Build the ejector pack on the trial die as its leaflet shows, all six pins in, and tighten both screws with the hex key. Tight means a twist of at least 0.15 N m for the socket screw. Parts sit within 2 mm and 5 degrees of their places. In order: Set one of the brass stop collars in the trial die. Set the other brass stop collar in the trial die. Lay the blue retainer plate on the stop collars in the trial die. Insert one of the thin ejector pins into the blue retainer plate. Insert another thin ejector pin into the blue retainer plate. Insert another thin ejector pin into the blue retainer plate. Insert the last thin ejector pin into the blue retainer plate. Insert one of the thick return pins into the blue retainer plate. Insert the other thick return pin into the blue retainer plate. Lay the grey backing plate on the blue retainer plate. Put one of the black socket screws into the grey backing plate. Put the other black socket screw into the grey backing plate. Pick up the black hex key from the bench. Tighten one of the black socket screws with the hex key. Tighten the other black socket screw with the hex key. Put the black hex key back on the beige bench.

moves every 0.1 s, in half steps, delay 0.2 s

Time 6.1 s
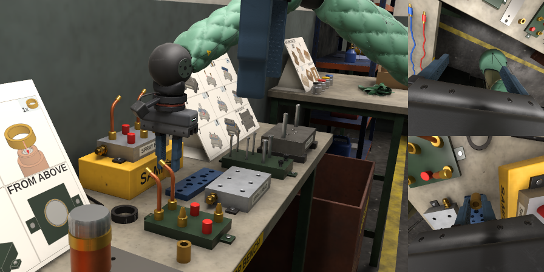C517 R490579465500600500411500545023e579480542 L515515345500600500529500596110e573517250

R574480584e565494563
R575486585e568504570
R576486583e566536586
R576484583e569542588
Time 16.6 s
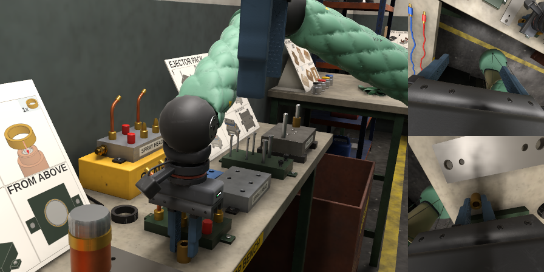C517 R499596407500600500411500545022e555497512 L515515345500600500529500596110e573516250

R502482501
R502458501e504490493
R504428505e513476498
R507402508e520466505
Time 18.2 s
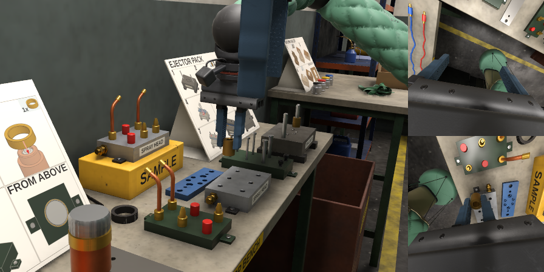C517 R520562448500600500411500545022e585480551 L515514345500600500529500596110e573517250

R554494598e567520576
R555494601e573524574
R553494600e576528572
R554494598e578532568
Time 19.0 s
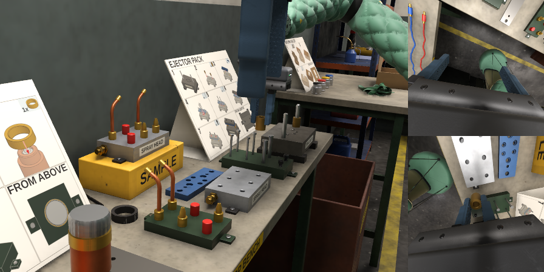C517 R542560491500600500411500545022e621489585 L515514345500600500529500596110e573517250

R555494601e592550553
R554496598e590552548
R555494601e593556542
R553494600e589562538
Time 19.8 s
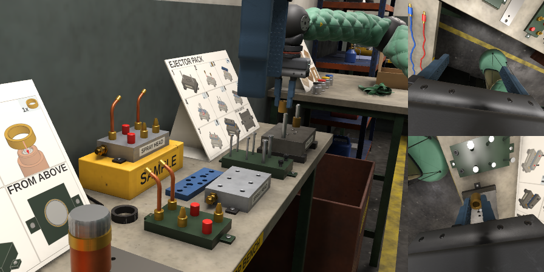C517 R563559534500600500411500545022e662512607 L515514346500600500529500596110e573517250

R519500534e523516504
R508498514e504504500
hold
hold
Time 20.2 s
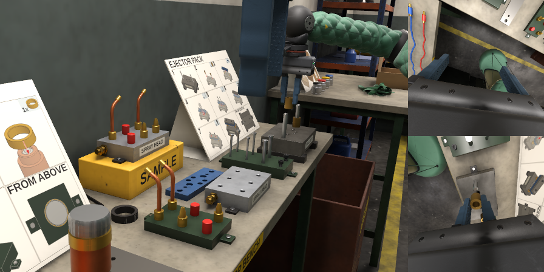C517 R569560545500600500411500545022e675522610 L515514346500600500529500596110e573517250

hold
R494502487
R484506475
R489512480
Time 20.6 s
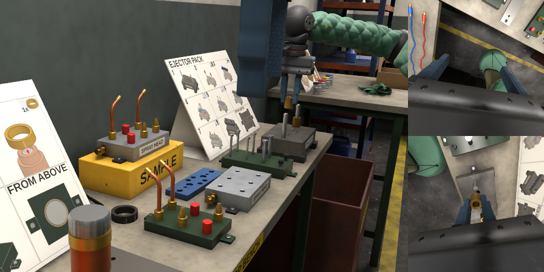C517 R569559545500600500411500546022e675522610 L515514346500600500529500596110e573517250

R496516491
R503520499
R503526502
R502542501e498506503
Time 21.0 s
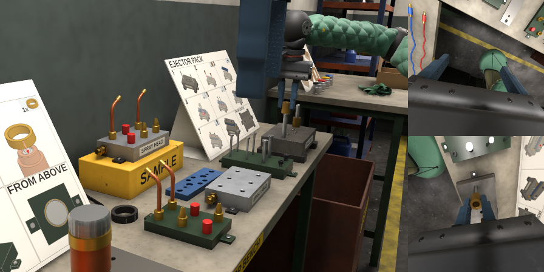C517 R566563541500600501411500545022e672520610 L515515346500600500529500596110e573517250

R502554501
R503552499
R503552499
R503536499
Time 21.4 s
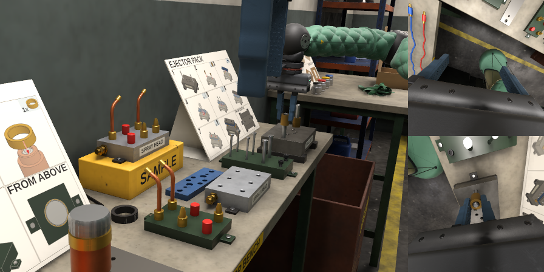C517 R567573542500600500411500546022e672523611 L515514346500600500529500596110e573517250

R502522501499500502518
R502508501
R503500499500500500500
hold
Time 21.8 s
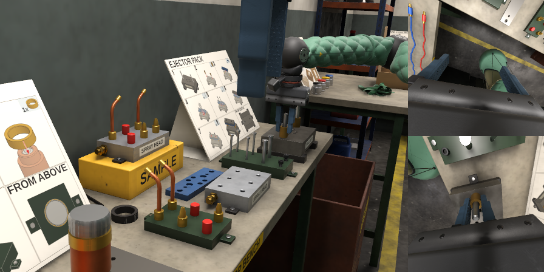C517 R567580542500600500411500545022e672526611 L515514346500600500529500596110e573517250

R502494501
R502476501
R502454501
R503436499e492472493
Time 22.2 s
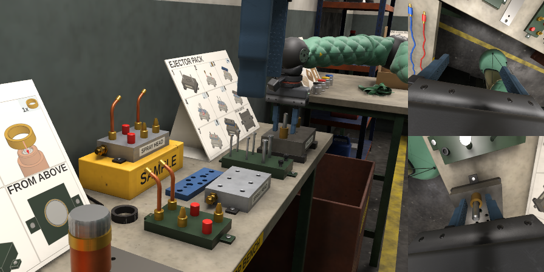C517 R567580542500600500411500545040e672526612 L515514346500600500529500596110e573517250

R501432498e491468492
R495436493e482468492
R484450484500500500528e467466490
R463476467498502499500e442454485
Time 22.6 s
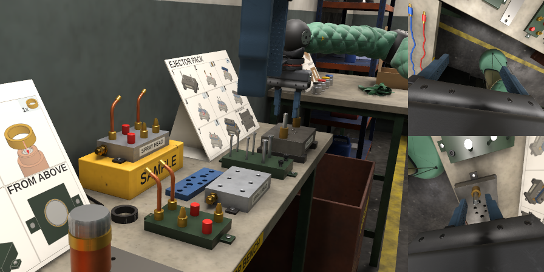C517 R566567541500600500411500545040e672522611 L515514346500600500529500596110e573517250

R444502449499502497500
R430516437499502497500
R424520431498502499500e389450468
R426520432498504499500e391454465
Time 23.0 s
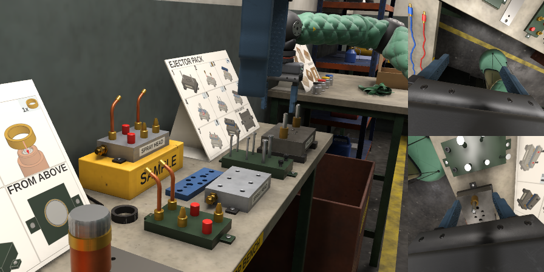C517 R557563533501600500411501546068e662513608 L515514346500600500529500596110e573517250

R426520432498504499500e387462460
R424520431e386470457
R424522431498502499500e388476454
R423522433498504499500e390482450
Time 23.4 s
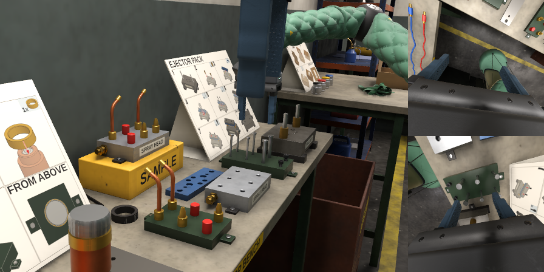C517 R541568518503600499413503548068e639503600 L515514345500600500529500596110e573517250

R425522434e394488448
R425522434497504501500e396494444
R425520434e399498444
R425520434498502499500e399502439
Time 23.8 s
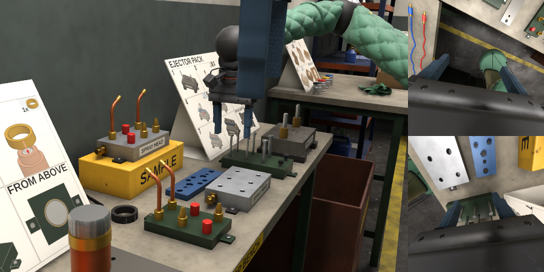C517 R524573503504600498414505550068e617498589 L515515345500600500529500596110e573517250

R430518437498502499500e406506439
R446516450498502499500e425510450
R463510467
R481502485499502502500
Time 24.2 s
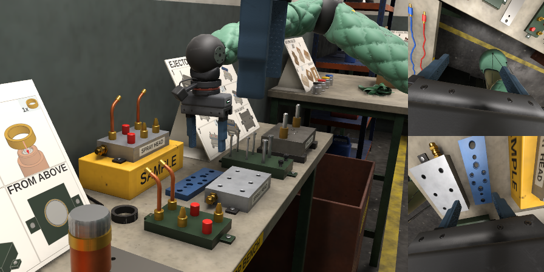C517 R509578489506600497415507552068e598497577 L515515345500600500529500596110e573517250

hold
hold
hold
R502522501
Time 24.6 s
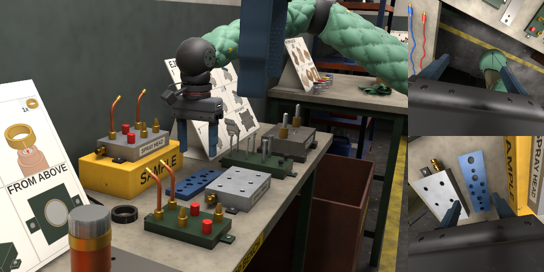C517 R505579485506600497415507553068e592498572 L515514346500600500529500596110e573517250

R502548501
R502568501
R502566501e473530494
R503556502
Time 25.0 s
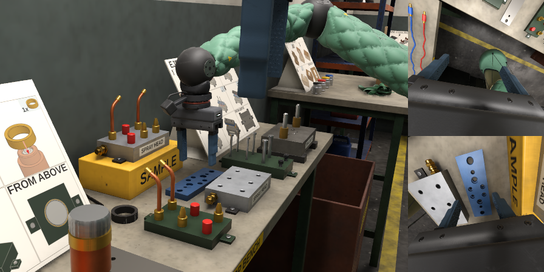C517 R505586485506600497415507552068e591501573 L515515345500600500529500596110e573517250

R503538499
R503522502
hold
hold
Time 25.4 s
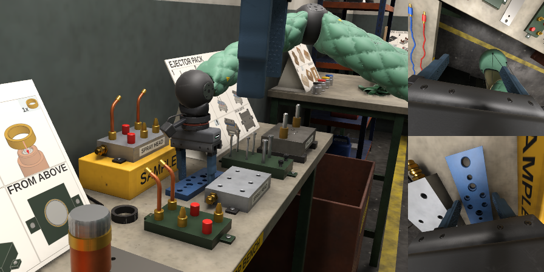C517 R505598485506600497415507552068e588505573 L515514345500600500529500596110e573517250

R502496501500500500460
R502496501500500500460
R502496501500500500460
R502498501500500500460
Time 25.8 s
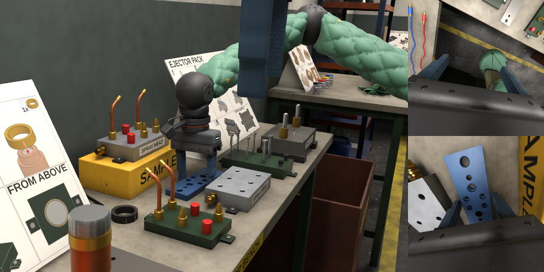C517 R505598485506600497415507552064e588506573 L515514345500600500529500596110e573517250

R502494501500500500490
R502472501500500500490
R502442501500500500490
R503406502499500502500e513468494
R509380505e522458494
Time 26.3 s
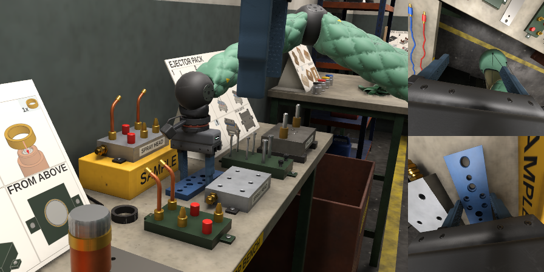C517 R505597485506600497415507552058e588505573 L515515345500600500529500596110e573517250

R519374515e531460502
R532388528e541468512
R549410547500498500500e556478528
R561430563e568490542
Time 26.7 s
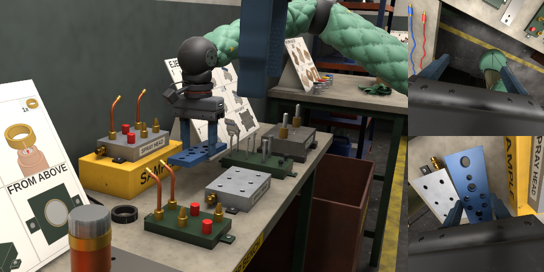C517 R506576487506600497415506552058e595497574 L515514345500600500529500596110e573517250

R573452574501498503500e578504552
R579472578501498503500e584514555
R583486580502496501500e586522555
R583490580502496501500e589526554
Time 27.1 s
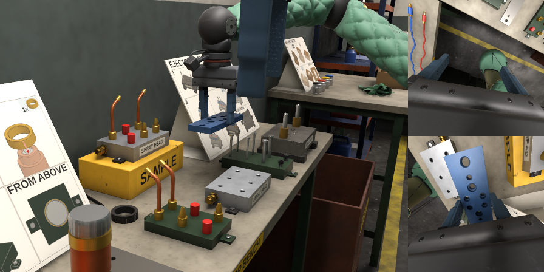C517 R518562499505600497414505551058e611494583 L515514346500600500529500596110e573517250

R583492580e591532550
R583492580501498503500e597538549
R584494583e598546547
R582492582502498501500e596548542
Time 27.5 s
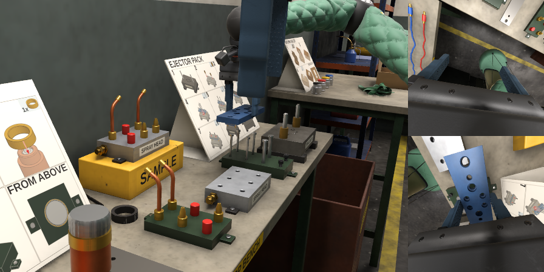C517 R534561516503600498413504549058e632499596 L515514345500600500529500596110e573517250

R584492583502496501500e599552536
R583492580e599556532
R582492578501498503500e600560528
R581494579e597568524
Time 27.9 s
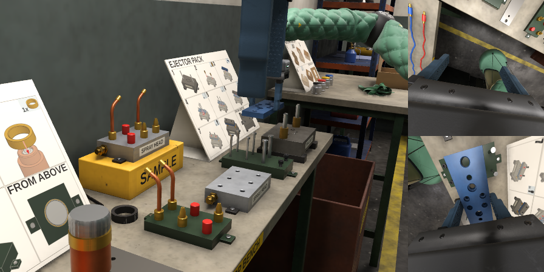C517 R551561533502600499412502547058e654510605 L515515346500600500529500596110e573517250

R579494578502498501500e593572519
R571494569e581564512
R553500549500498500500
R532504528500498500500
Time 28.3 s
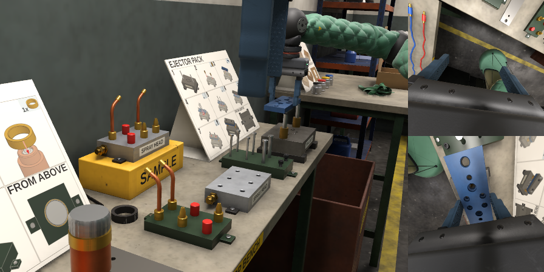C517 R568561550500600500411500546058e677525611 L515514346500600500529500596110e573517250

R515502511
R505496503
hold
hold
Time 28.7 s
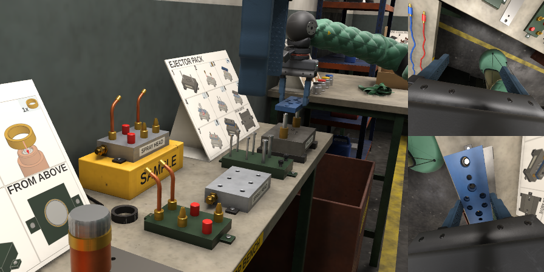C517 R575563558500600500411500545058e686533612 L515514346500600500529500596110e573517250

hold
hold
R502490497
hold
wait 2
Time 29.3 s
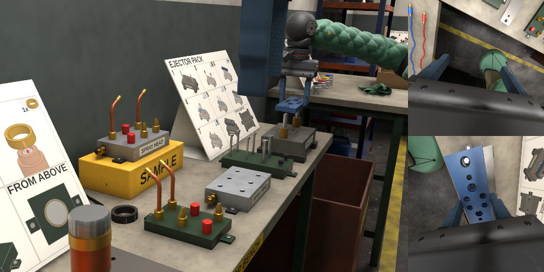C517 R575563558500600500411500545058e686533612 L515514346500600500529500596110e573517250

R503500499
R503510499503500499500
R503516499
R501520498
R503530499
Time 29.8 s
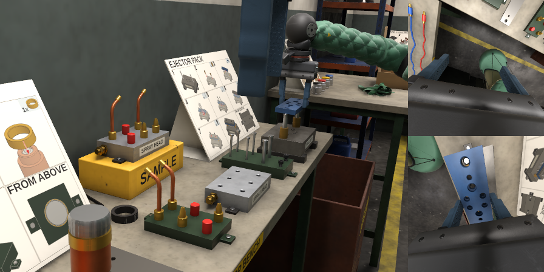C517 R575565558500600501411500545058e686534612 L515514346500600500529500596110e573517250

R503532499
R503526499
R503520499500500500514
hold
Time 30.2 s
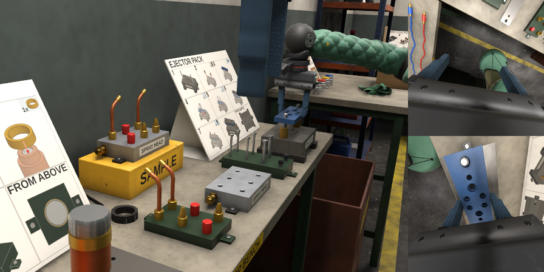C517 R575572558501600501411500545058e687537613 L515514346500600500529500596110e573517250

hold
hold
R502496501
R501474498e489482498
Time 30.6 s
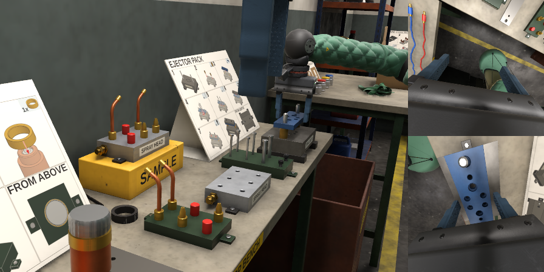C517 R575575558501600501411500545072e687538613 L515514346500600500529500596110e573517250

R499450495e485472498
R485440482e467456497
R469446466500500500460e447442495
R444462445500500500460e420426491
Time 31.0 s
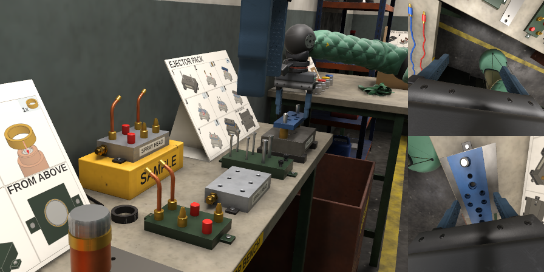C517 R575570558500600501411500545072e686535612 L515514346500600500529500596110e573517250

R428484428500500500460e401422487
R422496420499500502462e392422479
R423498418
R427504423
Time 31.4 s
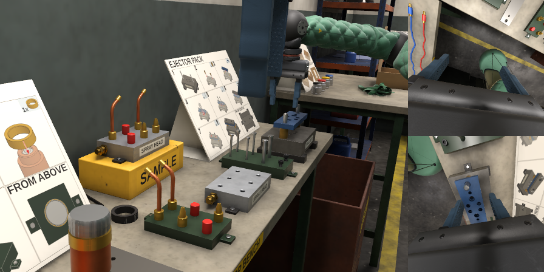C517 R564563547501600501411500545044e672521610 L515514346500600500529500596110e573517250

R431518428e392454470
R450542450e420476479
R470562471e444498489
R489562487
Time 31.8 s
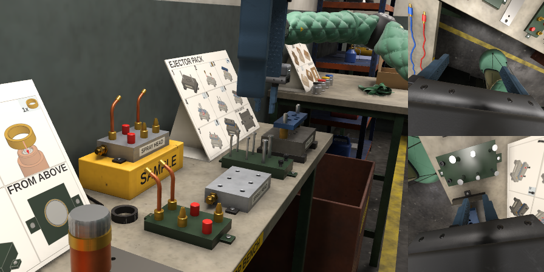C517 R548565530500600501411500545028e650508604 L515515346500600500529500596110e573517250

R499546497
R503524502
R502506501
hold
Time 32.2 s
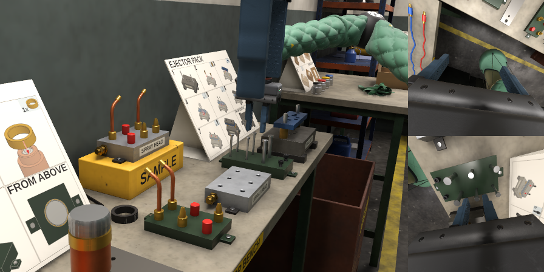C517 R544577526500600501411500545028e643509603 L515514346500600500529500596110e573517250

hold
hold
hold
R504498505
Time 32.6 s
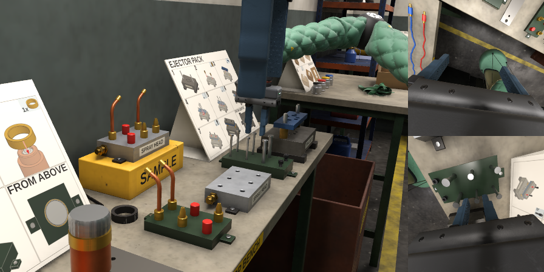C517 R544578526500600500411500545028e643510603 L515515345500600500529500596110e573517250

hold
R502498504
hold
hold
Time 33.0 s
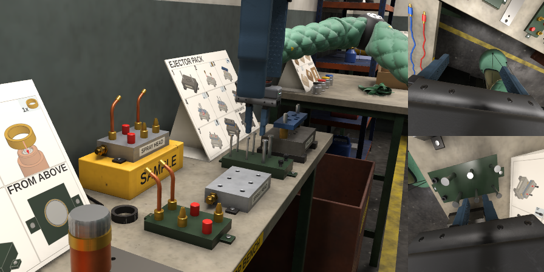C517 R544578526500600500411500545028e643510604 L515514345500600500529500596110e573517250

hold
R503498502500500500472
hold
hold
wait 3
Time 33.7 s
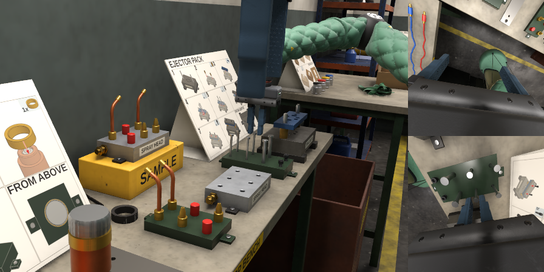C517 R544578526500600500411500545010e643510604 L515514345500600500529500596110e573517250

R503486499
R503464499
R503438502
R508416507e508474491
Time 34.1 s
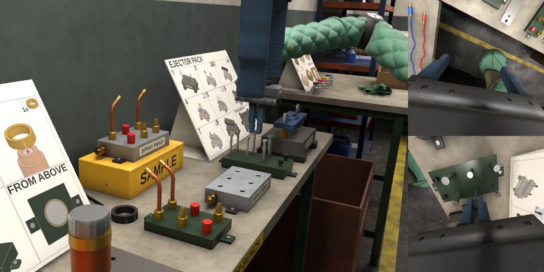C517 R544576526500600500411500545009e643510604 L515514345500600500529500596110e573517250

R519412520e524476495
R534412538e544490504
R551426560e561514514
R563448575e576530521
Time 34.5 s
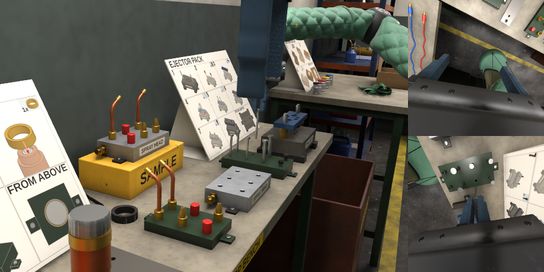C517 R546560529500600501411499545009e648506603 L515515345500600500529500596110e573517250

R570468582
R573474586
R570478582
R567480580e571552513
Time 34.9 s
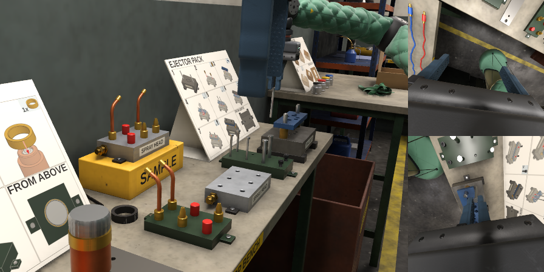C517 R559549545499600500411499545009e665512607 L515514346500600500529500596110e573517250

R557492565e558544508
R539514544
R523530525
R508530509
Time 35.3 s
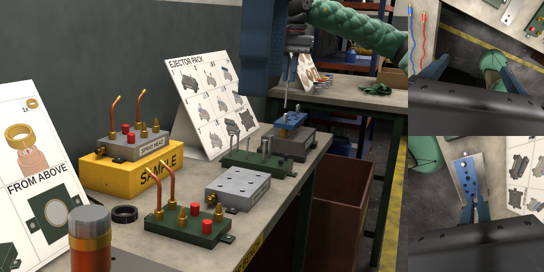C517 R571547560499600500411499545009e681524611 L515514346500600500529500596110e573517250

R503528502
R501526498
R501518498
R503508499
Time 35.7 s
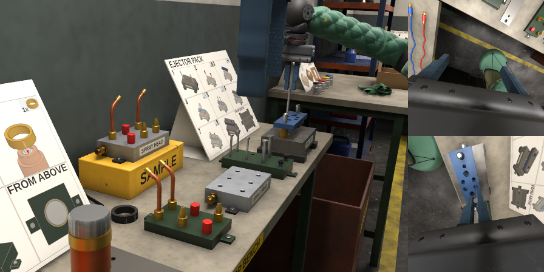C517 R573554563500600500411500545009e685530612 L515514346500600500529500596110e573517250

hold
hold
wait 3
R500496496
hold
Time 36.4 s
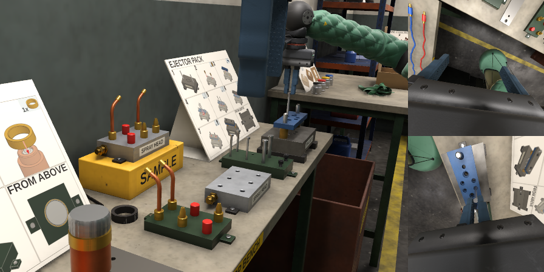C517 R573556563500600500411500545009e685531612 L515514346500600500529500596110e573517250

hold
hold
R503514499
R503532499
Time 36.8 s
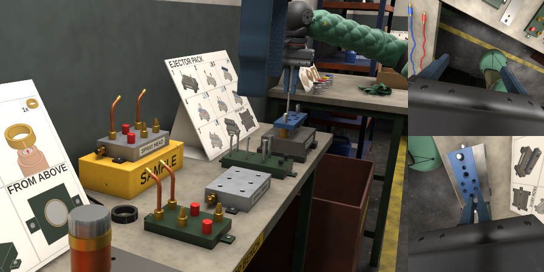C517 R573556562500600500411500545009e685531612 L515514346500600500529500596110e573517250

R503546499
R503548499e503510502
R503548499e502508501
R503542499e497508501
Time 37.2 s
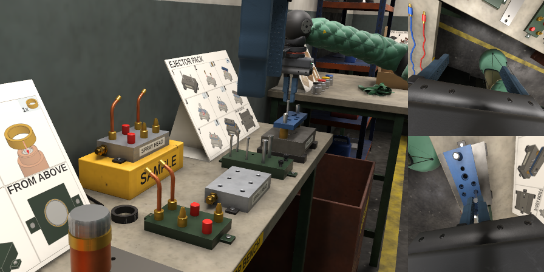C517 R573564562500600500411500545009e686534612 L515514346500600500529500596110e573517250

R501532498
R501520498500500500515
hold
R501500498
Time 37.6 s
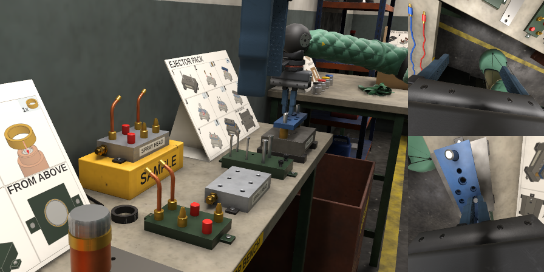C517 R573572562500600501411500545009e687536613 L515514346500600500529500596110e573517250

hold
R501494498
R499476497
R492458491
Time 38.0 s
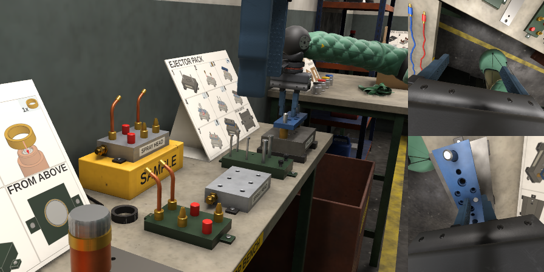C517 R573573562500600500411500545024e687536613 L515514346500600500529500596110e573517250

R470462476
R446482457500500500504e431436495
R426494444
R418500434
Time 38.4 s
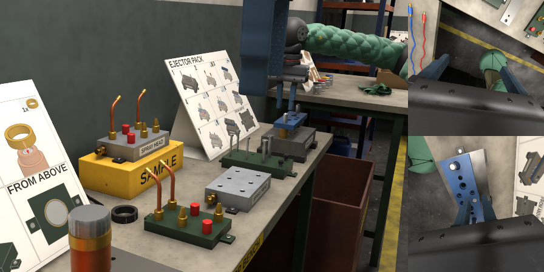C517 R568567559500600500411500545024e682532612 L515514346500600500529500596110e573517250

R414504429
R413504431e384436472
R414504432e387438467
R419506437
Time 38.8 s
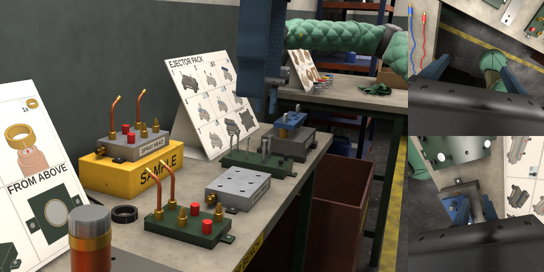C517 R550568545501600500411500545028e662518609 L515515346500600500529500596110e573517250

R437520450
R457536466
R482540487
R495538497
